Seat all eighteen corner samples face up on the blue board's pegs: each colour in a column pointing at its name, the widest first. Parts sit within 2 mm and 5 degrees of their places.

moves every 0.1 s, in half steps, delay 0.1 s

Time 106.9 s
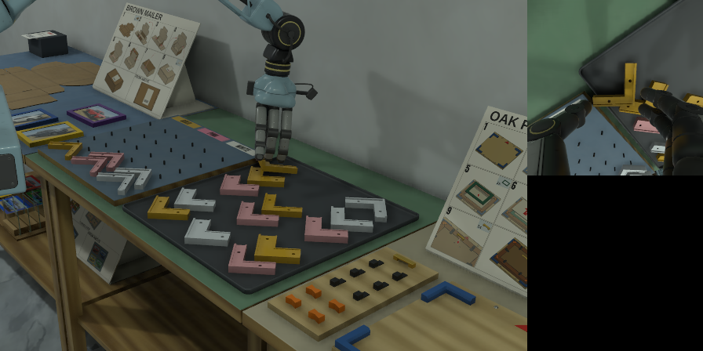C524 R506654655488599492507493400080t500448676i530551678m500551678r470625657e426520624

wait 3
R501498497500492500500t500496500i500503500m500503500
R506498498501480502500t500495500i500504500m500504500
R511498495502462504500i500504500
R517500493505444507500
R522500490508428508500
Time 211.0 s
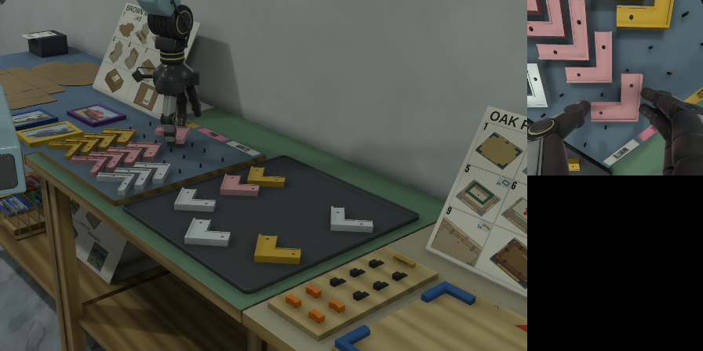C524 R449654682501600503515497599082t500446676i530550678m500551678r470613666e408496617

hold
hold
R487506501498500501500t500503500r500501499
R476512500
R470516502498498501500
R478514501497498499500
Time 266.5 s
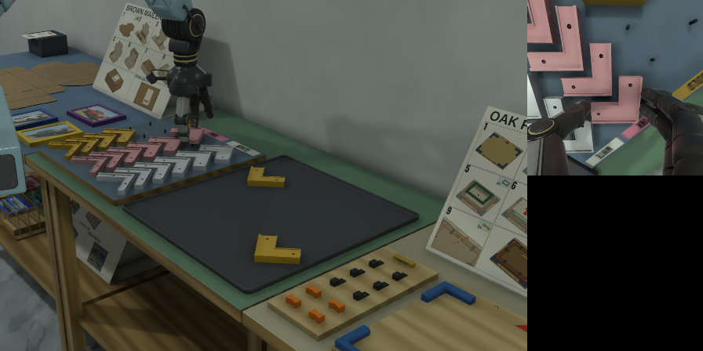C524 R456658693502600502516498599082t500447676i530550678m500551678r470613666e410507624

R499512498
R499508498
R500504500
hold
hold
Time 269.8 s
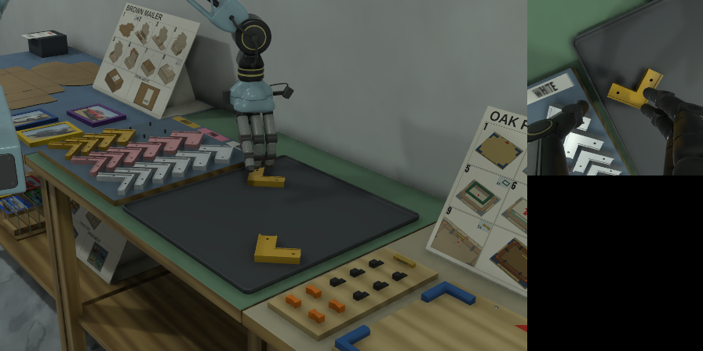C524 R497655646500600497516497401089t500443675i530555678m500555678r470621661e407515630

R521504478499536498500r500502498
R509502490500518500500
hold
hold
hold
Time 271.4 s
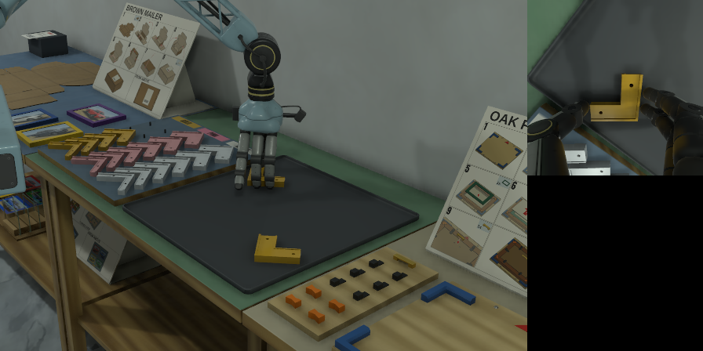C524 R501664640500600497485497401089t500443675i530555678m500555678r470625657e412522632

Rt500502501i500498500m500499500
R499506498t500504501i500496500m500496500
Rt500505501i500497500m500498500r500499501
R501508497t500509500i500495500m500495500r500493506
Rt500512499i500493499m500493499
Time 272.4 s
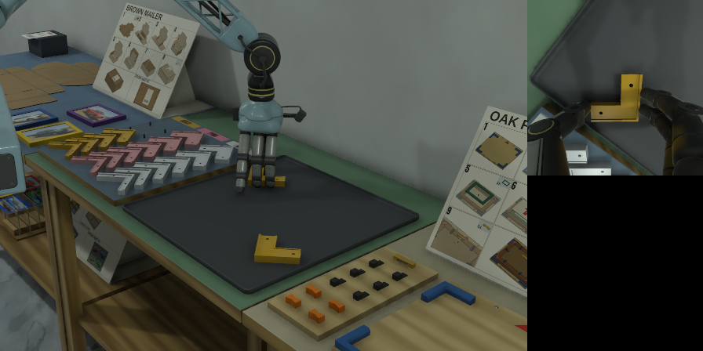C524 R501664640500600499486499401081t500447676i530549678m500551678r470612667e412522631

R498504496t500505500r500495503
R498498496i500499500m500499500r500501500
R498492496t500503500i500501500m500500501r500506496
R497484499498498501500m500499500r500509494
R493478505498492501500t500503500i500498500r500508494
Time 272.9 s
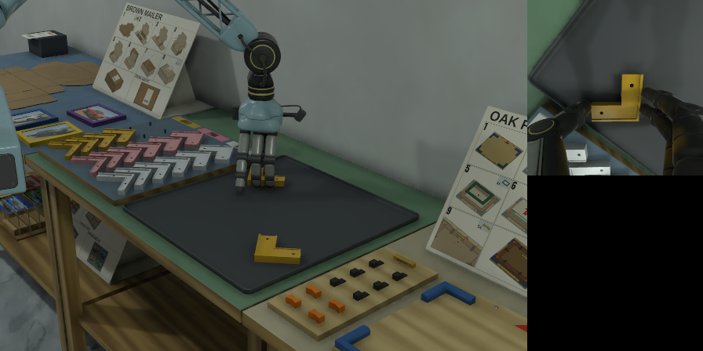C524 R501663640499600497485497401083t500447676i530551678m500553678r470610668e412522631

R489474509498484501500t500505500i500495500m500495499r500504497
R481472517500478500500t500506500r500497502
R475470524500470500500r500493505
R469472529500462500500t500504500i500498500m500497500
R463474536500454500500m500498500r500498501e468474496
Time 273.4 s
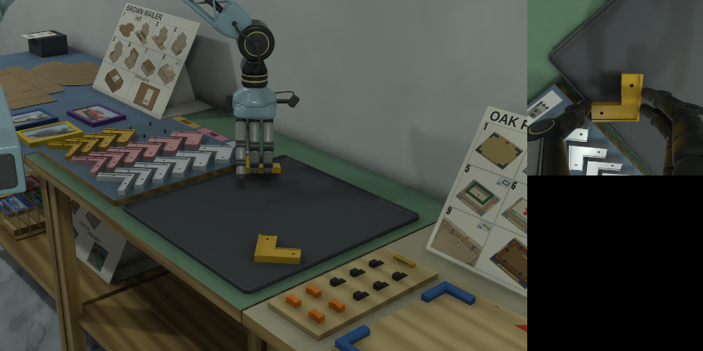C524 R497656643500600497504497400081t500447676i530550678m500552678r470611668e408516630

R456478539500448500500t500503500i500499500r500502498
R449482544500440500500m500498500r500505497
R446486547500436500500r500505496
R443492551500430500500i500498500r500504498
R437494556500426500500i500497500m500497500r500501499
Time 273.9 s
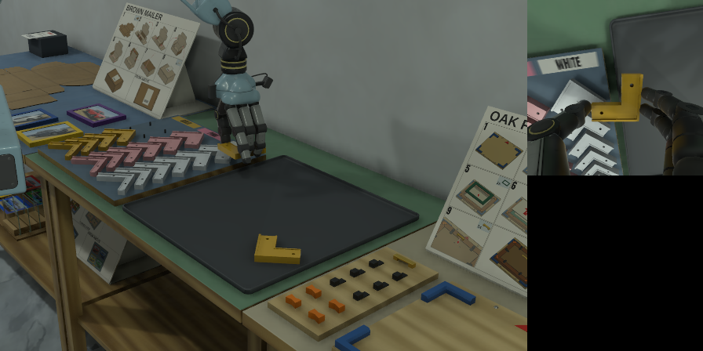C524 R485652654502600497552497415082t500447676i530551678m500552678r470614665e401509628

R434496559500422500500e475480493
R433498562501420502500r500502499e478482494
R431500563501418502500e482484495
R431500563503416501500e486482493
R431498563502414499500e488484492
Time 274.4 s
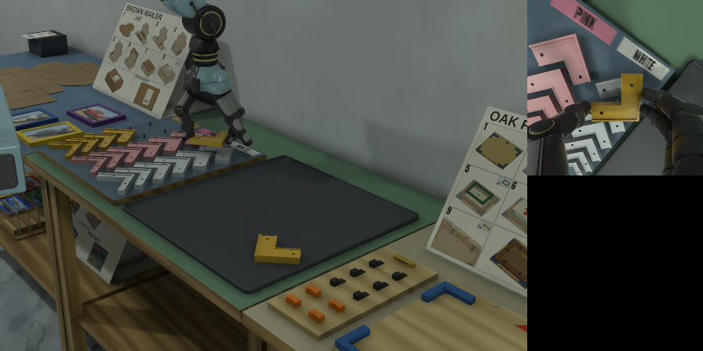C524 R468652670503600499595497469082t500447676i530551678m500552678r470616665e395504627

R429498563502414499500e491488493
R431500563501416502500
R432500560501418502500
R436500558503420501500
R435502556502424499500
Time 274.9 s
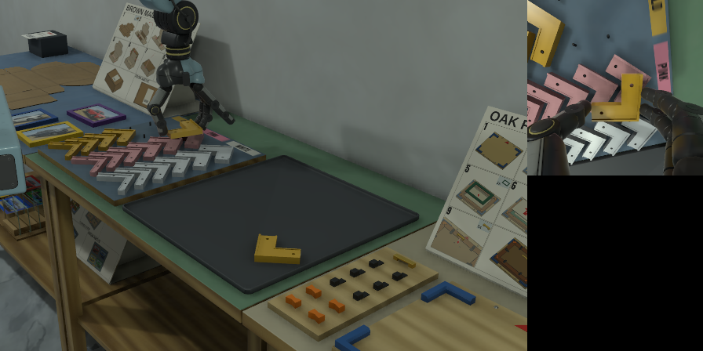C524 R451652686502600501590497543082t500447676i530551678m500552678r470617663e393501625

R441502554502428499500
R443504551500432500500
R452504545501438502500
R455502541501444502500e499510507
R459502537503452501500e497510508
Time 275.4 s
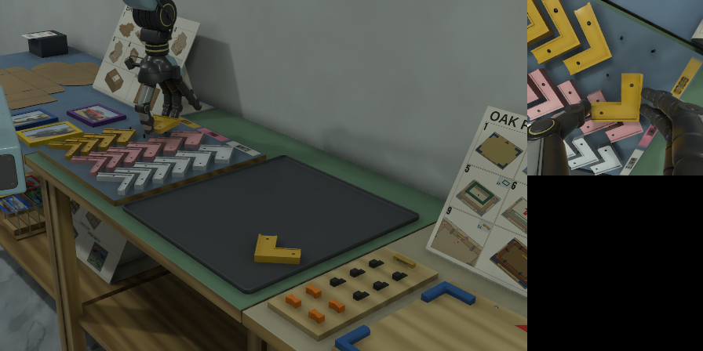C524 R437653699501600503549497587082t500447676i530551678m500552678r470617663e393502626

R462502532502458499500e498508505
R473504523500466500500e504508505
R480502520500472500500
R484502513501482502500
R489500509503488501500
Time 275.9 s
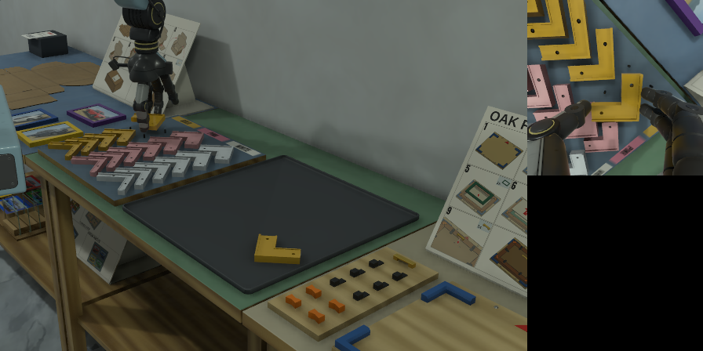C524 R429653706500600503519497598082t500447676i530551678m500552678r470617663e393504628

hold
R500498500500498500500
hold
hold
hold
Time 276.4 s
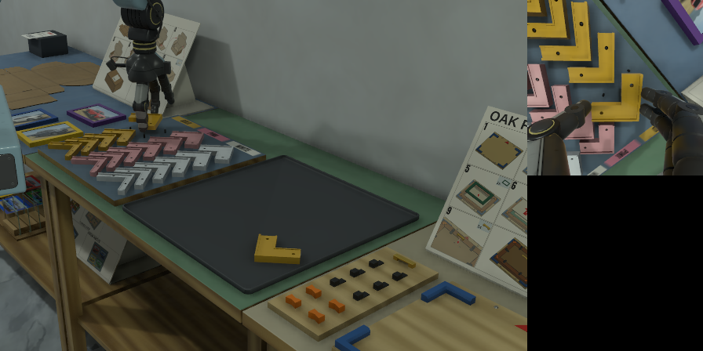C524 R428653707500600503515497599082t500447676i530551678m500552678r470617663e393505628

R489506500
R479514502497502499500
R473518503496502500500
R477516503
R489514500498500501500
R497512499
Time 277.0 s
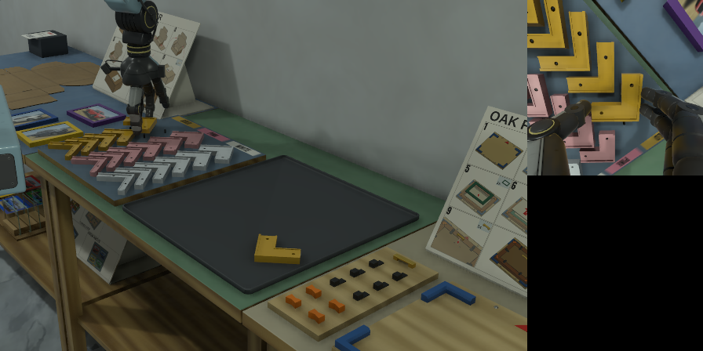C524 R424656707500600501516499599082t500447676i530551678m500552678r470617663e390507630

R500512500
R500514500
R500512500
R500510500
R500506500
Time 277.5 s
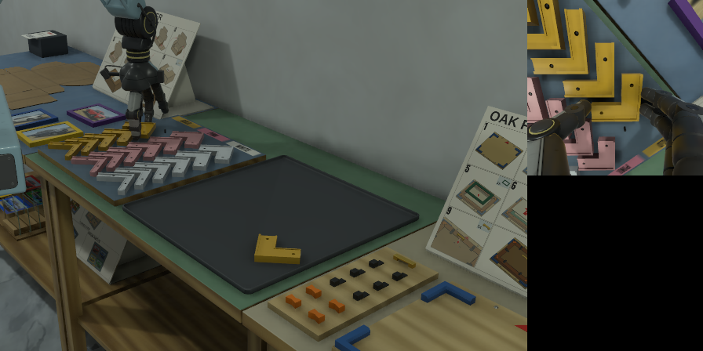C524 R423660707500600501516499599082t500447676i530551678m500552678r470617663e391509631

R499506498
hold
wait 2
Rt500503500i500498500m500498500
R502502499t500501500i500499500m500499500r500501500
Rt500499500i500501500m500501500r500501500
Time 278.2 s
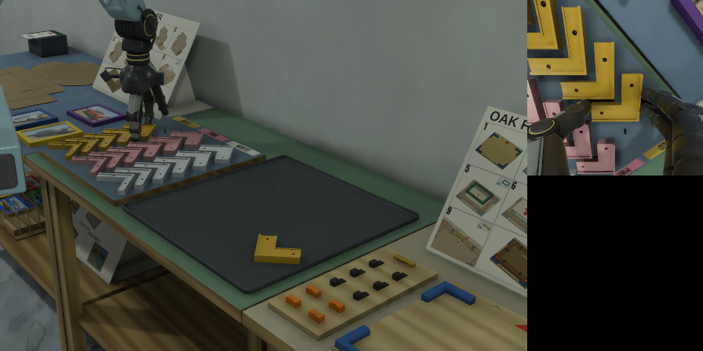C524 R423661707500600501516499599082t500447676i530551678m500552678r470617663e391510631

hold
R500500500t500499500i500501500m500502500
R499496498t500498500i500502500r500499501
R500484500t500496500i500503500m500504500
R503470497500502500500t500497500m500503500
R509462485500508500500i500502500m500501500r500502498
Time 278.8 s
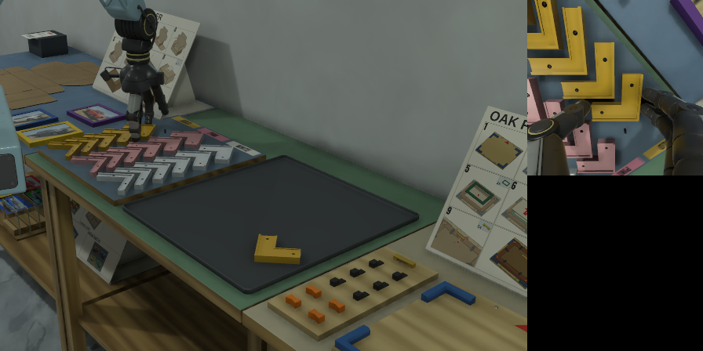C524 R423660707500600501516499599086t500445676i530553678m500554678r470618663e391510631

R518462466500518500500r500505496
R534470437500536500500m500499500r500506495
R550478409500554500500r500505496
R565488378498570501500e506452463
R575494361498580501500r500501499e510454463
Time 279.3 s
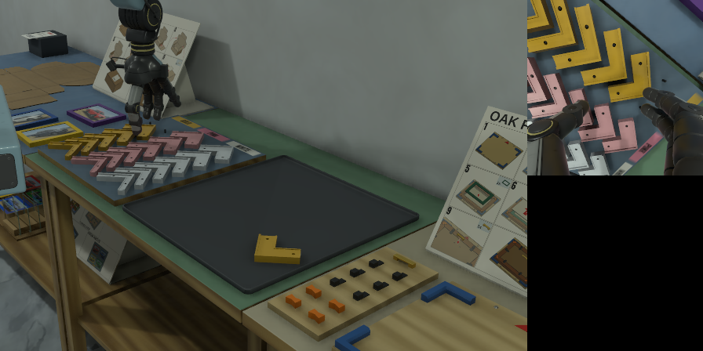C524 R430652696500600501539499592089t500443676i530554678m500556678r470623658e391499625

R579500350498588501500e517458464
R584500346498590501500r500502498e526462465
R585500343498590501500
R585498343496590500500
R585498343496590500500r500503497
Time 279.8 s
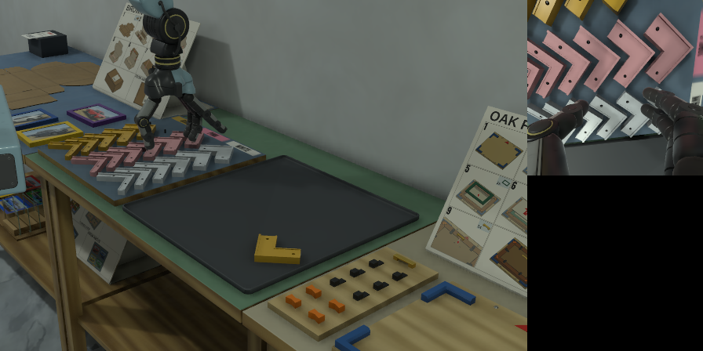C524 R450652658500600501592499540089t500443676i530554678m500555678r470623659e397489615

R583500344497590499500
R585502343497590499500e547494473
R585502343497590499500e550502479
R583506344497590499500e557508480
R585508343497590499500
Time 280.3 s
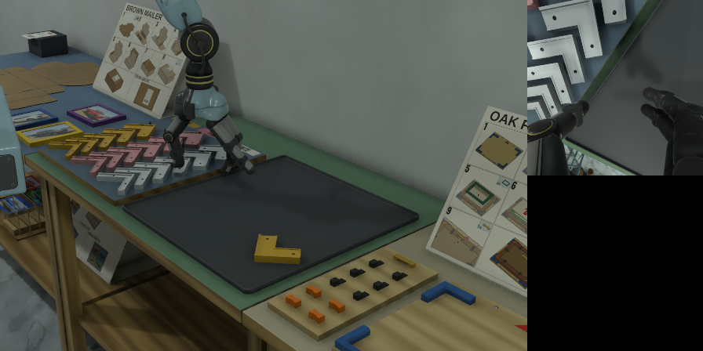C524 R471652619500600499592499462089t500443676i530554678m500555678r470622659e409485607

R584510342497590499500
R586510345497590499500
R582512347497588499500e578536484
R580512352497586499500
R570512369497576497500
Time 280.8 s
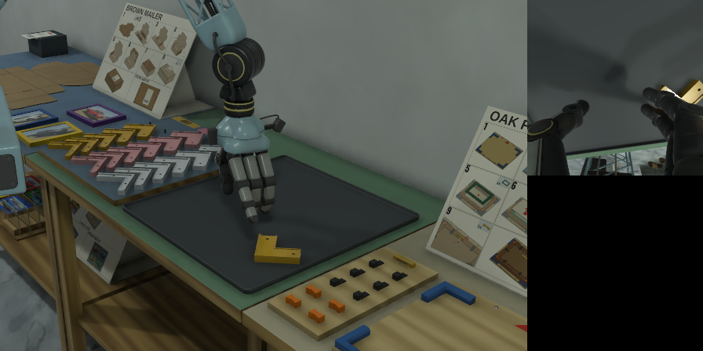C524 R492654579500600498537498407089t500443676i530554678m500555678r470622659e429490600

R562510391497564497500
R542506421497544499500
R528504449499528498500
R512502477499514498500
hold
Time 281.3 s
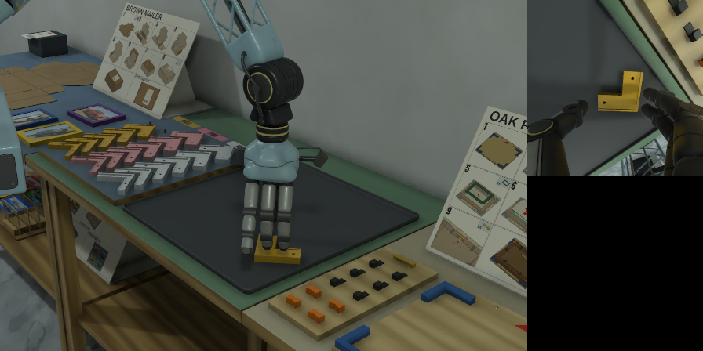C524 R505656554499600497487497401089t500443676i530555678m500555678r470622659e443498595

hold
hold
hold
R499512498e506512504
R499524498e513520505
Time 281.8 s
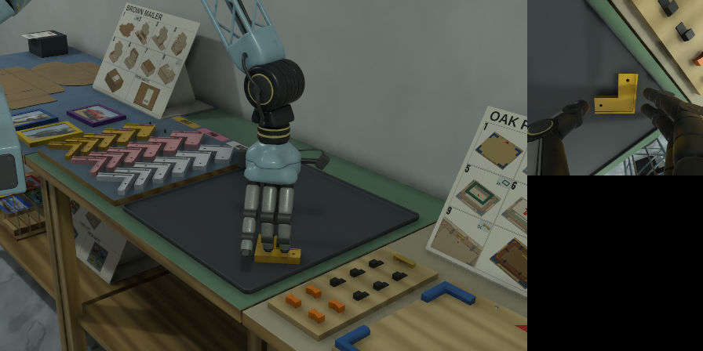C524 R505657553500600497485497401089t500443676i530555678m500555678r470622659e444498595

R501530497
R502526499
R500522500
R498518501
R499512498
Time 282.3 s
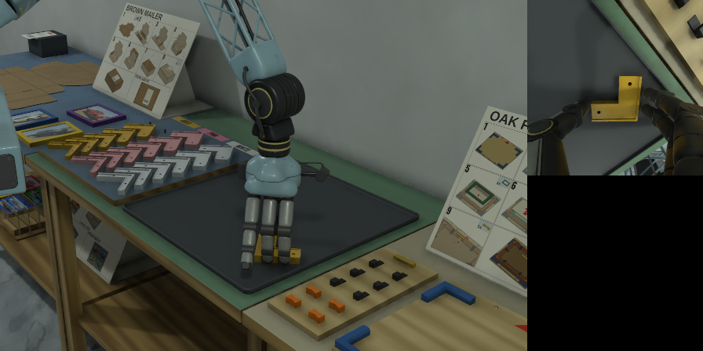C524 R505663553499600497485497401089t500443676i530555678m500555678r470622659e447503596

R499508498
hold
hold
Rt500502500i500498500m500498500r500502498
Rt500501500i500499500m500499500
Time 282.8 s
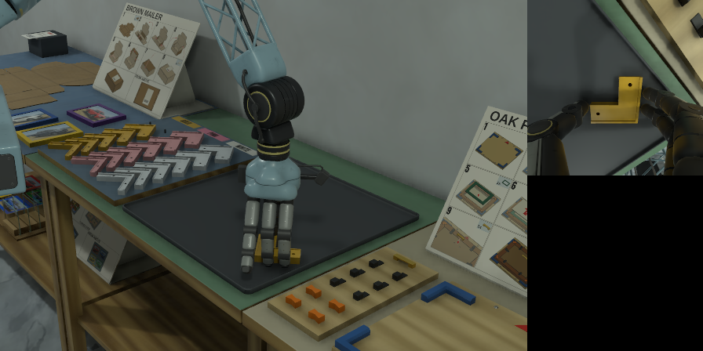C524 R505664553500600498485498401089t500443675i530554678m500555678r470622660e448503595

Rt500504500i500497500m500497500r500502498
Rt500508500i500495500m500494500r500499501
Rt500512500i500492500m500492500r500495504
Rt500513500i500492500m500492500r500492506
Rt500512500m500493500r500492506
Rt500510500i500496500m500495500r500492506
Rt500507500i500497500m500496500r500492505
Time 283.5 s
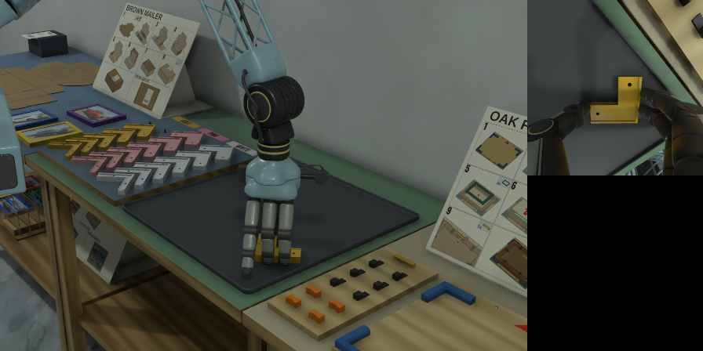C524 R505664553500600498485498401081t500446676i530549678m500550678r470614666e448503595

Rt500506500i500498500m500497500r500497502
Rt500505500i500499500m500498500r500502499
R499504498t500504500m500499500r500502498
R499502498i500499500r500505496
R499496498t500504500r500505496
R498490501i500499500m500498500
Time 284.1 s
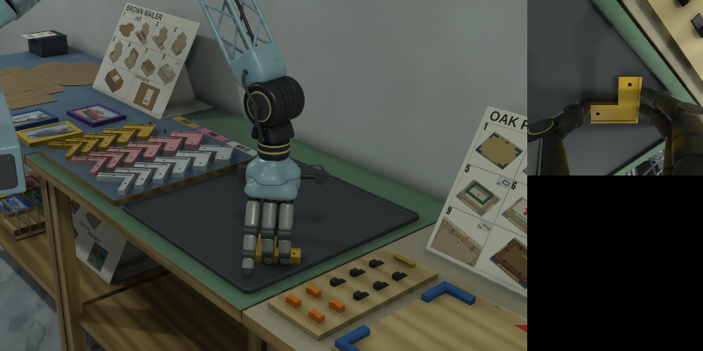C524 R505664553500600498485498401082t500446676i530549678m500551678r470610668e448503595

R498484505498496501500
R496480511498494501500m500497500
R494476516498490501500
R489472524500486500500
R485472537500480500500
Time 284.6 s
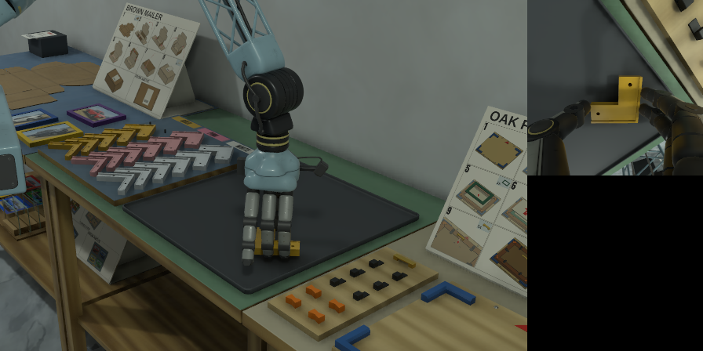C524 R505660555499600496489496401082t500446676i530550678m500551678r470614665e445500596

R480472546500476500500
R479476557500470500500
R473478564500466500500e453476516
R470484572501460502500e452480521
R467486580501456502500
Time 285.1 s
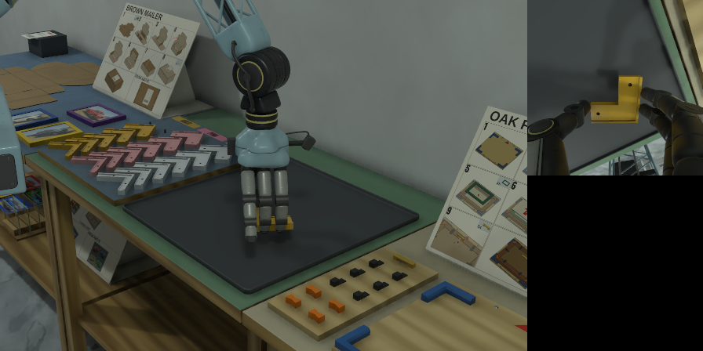C524 R500654567501600497512497401082t500446676i530550678m500551678r470614665e434493599

R464492588500452500500
R463496595500450500500
R459498603500446500500
R457500608501442502500
R454500611503438501500e454494520
